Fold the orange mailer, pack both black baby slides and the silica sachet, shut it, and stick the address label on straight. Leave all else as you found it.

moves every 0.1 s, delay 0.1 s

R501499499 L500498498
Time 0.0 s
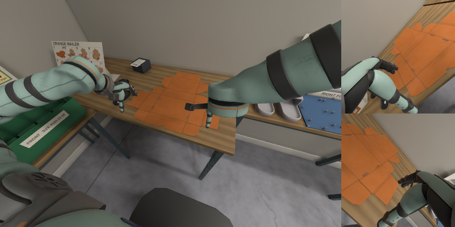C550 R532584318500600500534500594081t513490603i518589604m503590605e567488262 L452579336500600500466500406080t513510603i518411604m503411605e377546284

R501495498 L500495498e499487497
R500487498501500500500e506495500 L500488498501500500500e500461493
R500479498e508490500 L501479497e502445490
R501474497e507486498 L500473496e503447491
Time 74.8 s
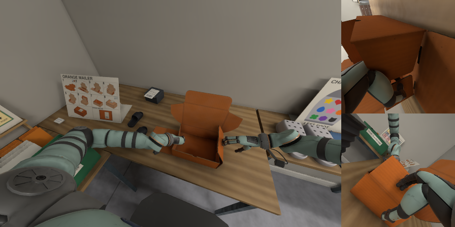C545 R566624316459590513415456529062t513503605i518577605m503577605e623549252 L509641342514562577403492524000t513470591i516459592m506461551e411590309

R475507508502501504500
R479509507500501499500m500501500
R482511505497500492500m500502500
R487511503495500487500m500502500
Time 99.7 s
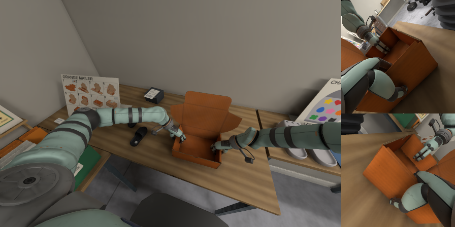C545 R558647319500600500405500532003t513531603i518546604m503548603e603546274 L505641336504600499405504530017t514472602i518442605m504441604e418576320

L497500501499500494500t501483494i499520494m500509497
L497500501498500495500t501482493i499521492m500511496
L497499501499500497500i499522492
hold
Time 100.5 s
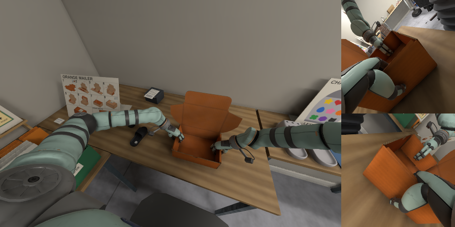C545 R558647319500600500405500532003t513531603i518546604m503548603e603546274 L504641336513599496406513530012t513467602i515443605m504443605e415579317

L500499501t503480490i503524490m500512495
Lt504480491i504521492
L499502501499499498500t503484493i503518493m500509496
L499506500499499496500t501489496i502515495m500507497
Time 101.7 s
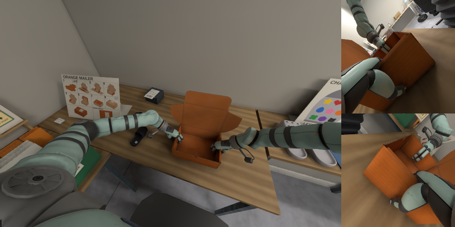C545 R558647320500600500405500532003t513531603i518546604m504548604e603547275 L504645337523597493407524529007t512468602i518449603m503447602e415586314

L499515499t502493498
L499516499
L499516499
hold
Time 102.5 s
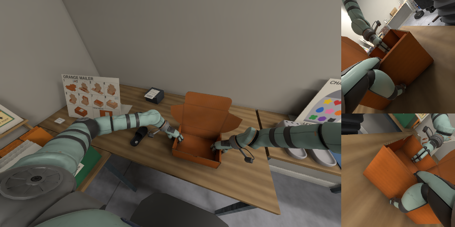C545 R559647320500600500405500532003t513531603i518546604m504548603e604547275 L504646338515599496406515530006t513467601i517449603m503446603e417583317

L504508497503500511500e513489511
Lt502491497i500507498m500502500
hold
hold
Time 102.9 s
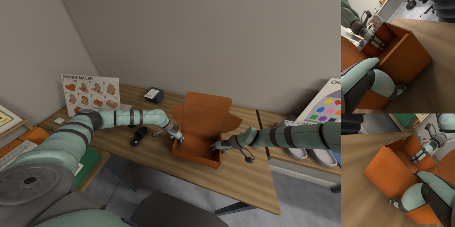C545 R558646319500600500405500532003t513531603i518546604m504547603e603546275 L504646337501600500405501530006t513468603i517451603m503448603e420578320

Rt503520492i499487494m500495498 Lt501494498i500503499
R500503499t500504499i500498499m500499500 L501503499t500499500i500501500
R500502499t500499500i500501500m500501500 L501503499500500501500t500501500i500499500m500499500
Rt500499500i499502500m500502500 L501502499t500501500i500498500m500498500
R501501499t500499499i499502500 Lt500502500i500498500m500497500
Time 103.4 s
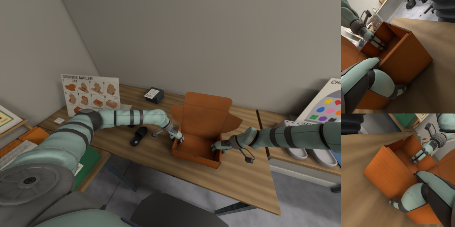C545 R558646319500600500405500532006t513529604i519547604m504548603e604546274 L505646336501600500405500530007t513469603i518450604m503449604e420578320

R501500499t500498499i500503500m500503500 L500501499t500502500i500497500m500496500
R500499499t500492500i500509501m500508501 L500500499t500510501i500491501m500492501
R500496499t500486501i500517501m500514501 L500497499t500517501i500485501m500486501
R500480497t500489502i499518501m500511502 L500481497t500521501i500480501m500482501
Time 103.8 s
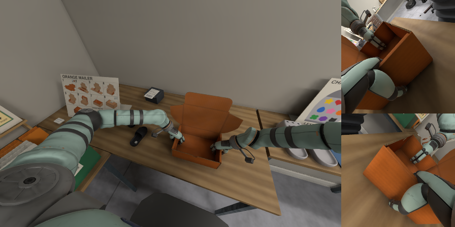C545 R558646319500600500405500532013t513526603i518551604m504552603e604546274 L505646336500600500405500530015t512473603i518446604m503444604e420577320

R499463496t500493501i499509500m499506501 L499464496t500521501i500479501m500480501
R499457495i500501500 L498457495t500519500i500481500m500482500
R500457494500501500500i500497500m499501500 L497457495500501500500t500513500i500490500m500489500
R507460491499505500500m500501500 L489461497502501499500i500496500
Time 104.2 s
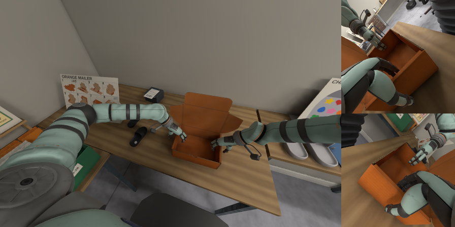C546 R558633317500600500405500533037t513515604i518566605m503563605e604534271 L504634335500600500404500530064t512498605i518421606m503421605e416570320

R517466488499509500500 L478467501504502499500
R524476485500513500500 L465480505506503498500
R529485482500517500500 L456494507507503497500
R531490481499518500500 L453504509508503497500
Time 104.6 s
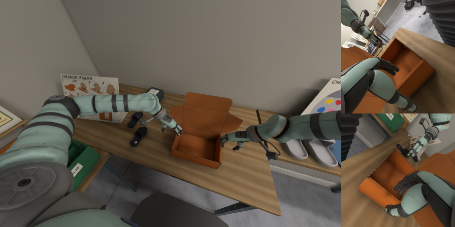C546 R565619313500600501411500545036t513515604i518564605m503564605e609520262 L494620336502600507405500532075t512505605i518417606m503416605e406560317

R532491482499518500500 L454508510507503497500
R532492482500518500500 L455510510507503498500
R530493483500516500500 L455511510507503498500e478493479
R518495490499510500500 L455511511507502498500
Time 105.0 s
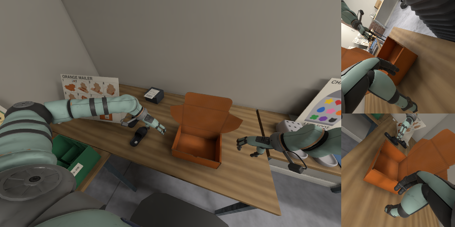C546 R579615305500600501427500568036t513515604i518563605m503564605e617515248 L474623341508598518407501537075t512505605i518417606m503416605e392558306

R505498496 L455510511507502498500
R500499499 L455511511507503498500
L458510510506503498500
L474505506504501499500
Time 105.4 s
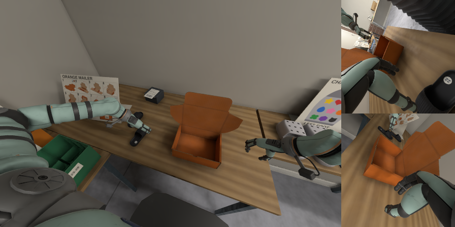C546 R584614302500600500433500574036t513515604i518563605m503564605e618514244 L454628347513595528409500540075t512505605i518417606m503416605e383556297

L493501501
hold
hold
hold
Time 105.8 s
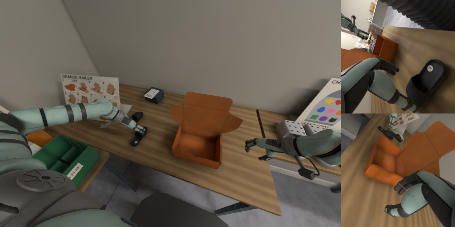C546 R584614302500600500433500574036t513515604i518563605m503564605e618514244 L448630349514594531409500541075t512505605i518417606m503416605e382556295

hold
hold
R501499498 L499498498
hold
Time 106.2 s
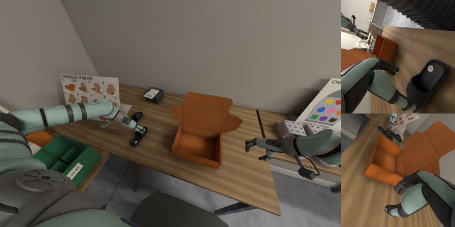C546 R584614302500600500433500574036t513515604i518563605m503564605e618514244 L448630348514594531409500541075t512505605i518417606m503416605e382556295

hold
hold
L501510503
L501521507
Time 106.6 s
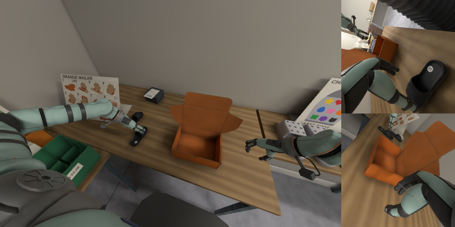C546 R584614302500600500433500574036t513515604i518563605m503564605e618514243 L447630348514594531409500541075t512505605i518417606m503416605e382556295

L501523507
L501522505
L501521502
L500517500
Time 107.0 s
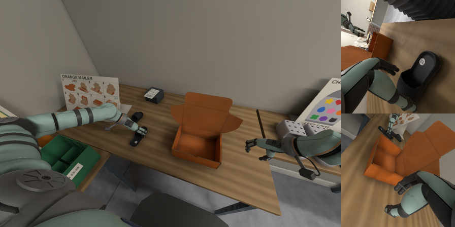C546 R584614302500600500433500574036t513515604i518563605m503564605e618514243 L448640352514594531409500541075t512505605i518417606m503416605e385565297

L500509499
Le502499503
hold
hold
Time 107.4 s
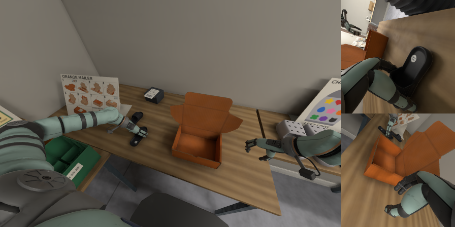C546 R584614302500600500433500574036t513515604i518563605m503564605e618514243 L448645352514594531409500541075t512505605i518417606m503416605e386568298

Lt500498500i500502500m500503500
Lt500496500i500504500m500505500
hold
Lt500497500i500503500m500505500
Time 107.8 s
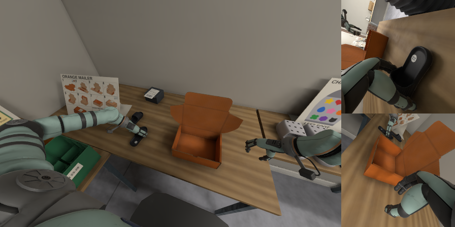C546 R584614302500600500433500574036t513515604i518563605m503564605e618514243 L448645352514594531409500541069t513502605i518420606m503420605e386567298

Lt500497500i500503500m500505500
Lt500497500i500504500m500505500
Lt500497500m500505500
Lt500497500i500503500m500505500
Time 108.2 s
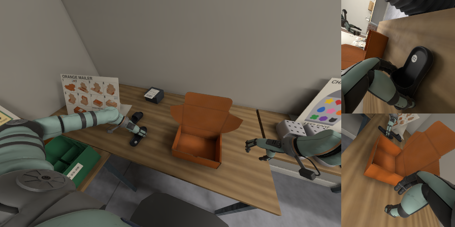C546 R584614302500600500433500574036t513515604i518563605m503564605e618514243 L448645352514594531409500541061t513498605i518424606m503425605e386567298

Li500504500m500505500
Lt500497500m500505500
Lt500502500i500504500m501500500
Li500504500m500499500
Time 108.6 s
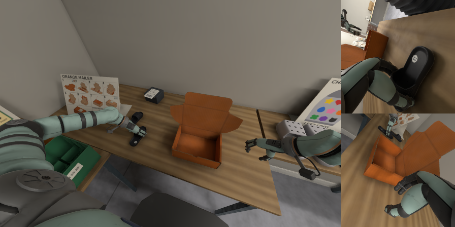C546 R584614302500600500433500574036t513515604i518563605m503564605e618514243 L448645352514594531409500541055t513497605i518428606m503429605e386567298

Li500504500
Lt500502500i500504500
Lt500498500i500501500m500501500
Lt500491500i500504499m500504499
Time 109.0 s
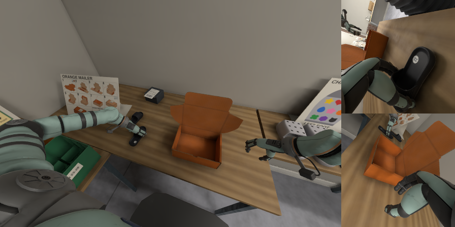C546 R584614302500600500433500574036t513515604i518563605m503564605e618514243 L448645352514594531409500541057t512500605i518431606m503428605e386567298

Lt501484500i500508499m500506499
Lt501484500i500510499
Lt501484499i500512498m500506499
Lm500507499
L500496499t501485499i499512499
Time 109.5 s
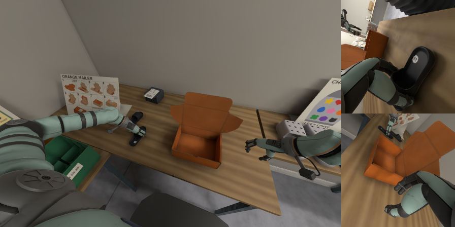C546 R584614302500600500433500574036t513515604i518563605m503564605e618514243 L448645352514594531409500541050t513495605i518433605m503431605e386567298

L501482499
L504468498
L515466495500499500500t500483498i500512498m500506499
L527469492500498500500
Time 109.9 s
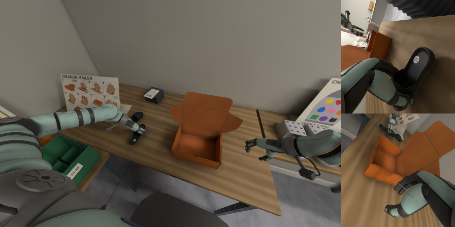C546 R584614302500600500433500574036t513515604i518563605m503564605e618514243 L449638352514594531409500541046t513493605i517436605m503434605e385563297

L538475490500498500500
L546480489500498499500
L548483489500498499500
L548483488500497500500e518498520
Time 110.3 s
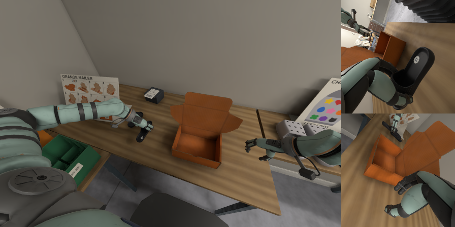C546 R584614302500600500433500574036t513515604i518563605m503564605e618514244 L465627348513594532407500538042t512491605i518437605m503436604e387559302

L548483487500497500500e520499521
L547484487500498499500t502483498i500513498m500507500e524503522
L546488487500498499500
L544492487
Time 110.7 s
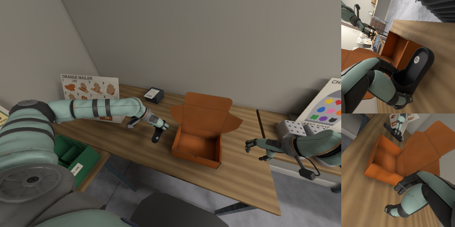C546 R584614302500600500433500574036t513515604i518563605m503564605e618514243 L486621343511594533406500534040t512490604i518438605m503437605e396558311

L542496486500499500500
L541498486
L540500486
L540500486500499499500
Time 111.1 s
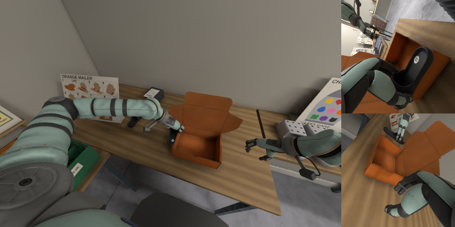C546 R584614302500600500433500574036t513515604i518563605m503564605e618514243 L505619337511594533405499533038t513490605i518440605m503439605e409563319

L540500485
L540501485
L540500486
L539500486500499500500
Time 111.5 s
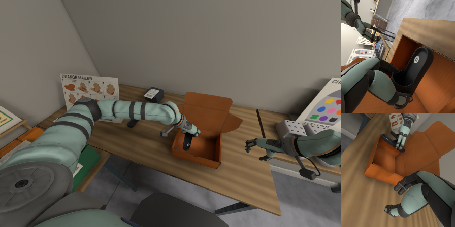C546 R584614302500600500433500574036t513515604i518563605m503564605e618514243 L523620331511594533405500532037t513490605i518440605m503439605e425569324

L539500486
L537500486
L522500491
L505499497
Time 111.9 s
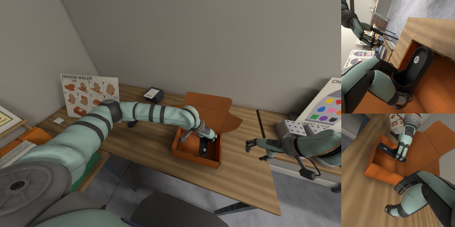C546 R584614302500600500433500574036t513515604i518563605m503564605e618514243 L541621325510594532405499531037t513489605i518440605m503439605e443573326

hold
hold
hold
hold
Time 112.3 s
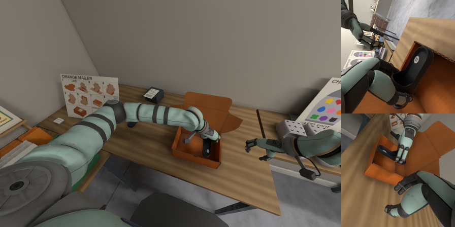C546 R584614302500600500433500574036t513515604i518563605m503564605e618514243 L543621325510594533405500531037t513489605i518440605m503439605e444573326

hold
L499498500
L498498500
hold
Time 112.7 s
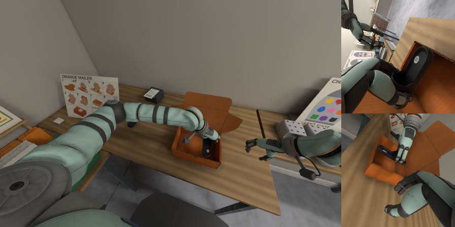C546 R584614302500600500433500574036t513515604i518563605m503564605e617514243 L542621325510594533405500531037t513489605i518440605m503439605e444573326

hold
hold
L500517502m500505498
L501536504
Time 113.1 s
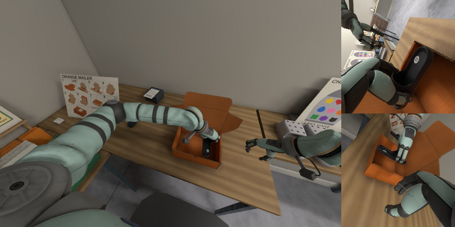C546 R584614302500600500433500574036t513515604i518563605m503564605e618514243 L542622325510594533405500531037t513489605i518440605m503439605e444573326

L500540504
L499537504
L500530502
L499520500
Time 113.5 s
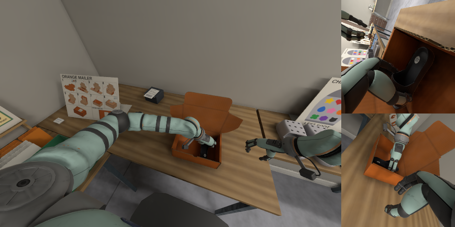C546 R584614302500600500433500574036t513515604i518563605m503564605e618514243 L543640327510594532405500531036t513489605i518441605m503440605e445582322

L499509499
L499502499
hold
hold
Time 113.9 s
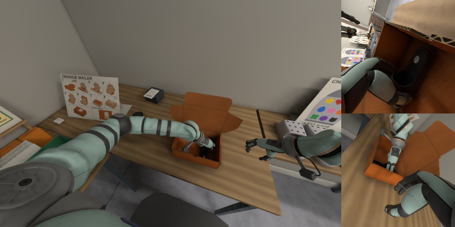C546 R584614302500600500433500574036t513515604i518563605m503564605e618514243 L543644328510594533405500531036t513489605i518441605m503440605e446586320

Lt501487498i499507498m500503499
Lt500496500i500502500m500501500
Lt500501500i500499500m500499500
Lt500501500i500499500m500499500
Lt500501500i500498500m500498500
Lt500502500i500498500m500498500
Lt500504500i500493500m500493500
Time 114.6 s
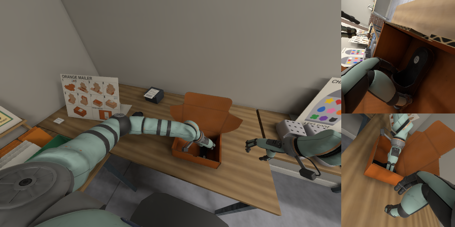C546 R584614302500600500433500574036t513515604i518563605m503564605e618514243 L543644328510594533405500531042t513492605i518438606m503437605e446586320

Lt500510500i500484500m500486500
Lt500512500i500483500m500485500
Lt500507500i500489500m500489500
Lt500501500
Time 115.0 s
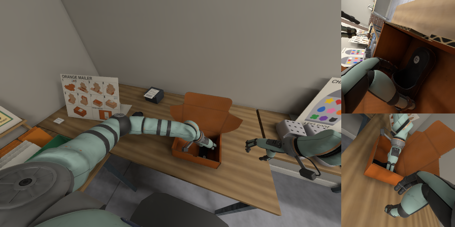C546 R584614302500600500433500574036t513515604i518563605m503564605e618514243 L543644328510594533405500531068t512503605i518421606m503423605e446586320

Lt500498500
Lt500498500
hold
L499495499
L499480497
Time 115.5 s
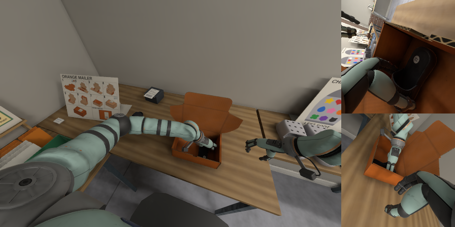C546 R584614302500600500433500574036t513515604i518563605m503564605e618514243 L543644327510594533405500531069t513502605i518420606m503420605e446586320

L498464496
L497457496
L494458497
L481466502
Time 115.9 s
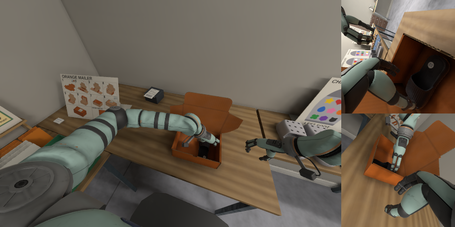C546 R584614302500600500433500574036t513515604i518563605m503564605e618514243 L542629326511594533405500531069t513502605i518420606m503420605e444579323

L467475507
L457485511
L451495514500501500500
L450499514
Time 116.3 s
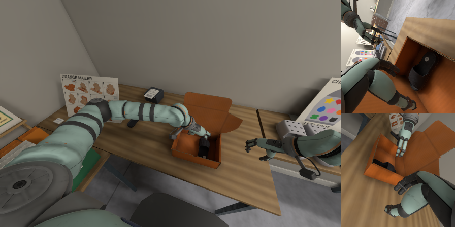C546 R584614302500600500433500574036t513515604i518563605m503564605e618514243 L527620330511594533405500531069t513502605i518420606m503420605e431570325

L450499514
L450499514
L450499515
L450499515500501500500
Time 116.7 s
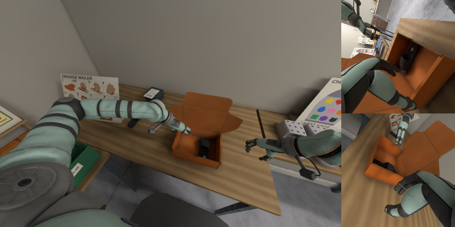C546 R584614302500600500433500574036t513515604i518563605m503564605e618514243 L506620337511594533405500532069t513502605i518420606m503420605e411564320

L450499515
L450498514
L451498514
L451499514
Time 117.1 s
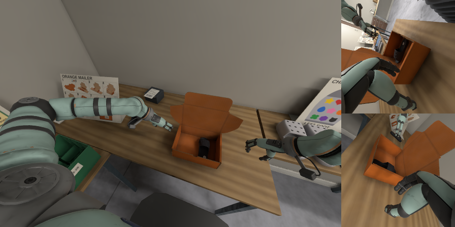C546 R584614302500600500433500574036t513515604i518563605m503564605e618514243 L483619344512594533405500533069t513502605i518420606m503420605e396557310

L451499514500501501500
L452498514
L452498514
L451499514
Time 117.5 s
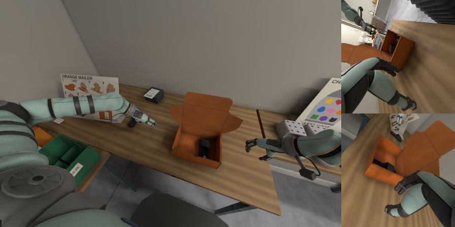C546 R584614302500600500433500574036t513515604i518563605m503564605e618514243 L462619350512594533406500533069t513502605i518420606m503420605e386552301

L451499514501501500500
L453500516
L456502519
L468509527501502500500e507514509
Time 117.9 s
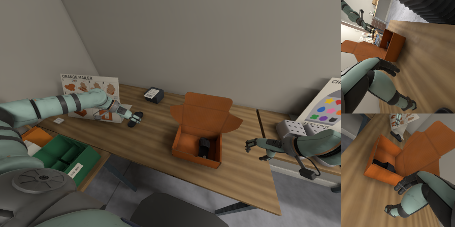C546 R584614302500600500433500574036t513515604i518563605m503564605e618514243 L440620358513593533406500535069t513502605i518420606m503420605e382550295

L482516536501503500500e517530520
L491520540501503501500e526542526
L496521538502503501500e531543525
L499513522e522526516
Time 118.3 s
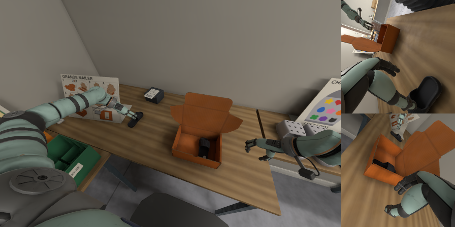C546 R584614302500600500433500574036t513515604i518563605m503564605e618514243 L432628374516593534408501539069t513502605i518420606m503420605e388563302

hold
hold
L501498498
hold
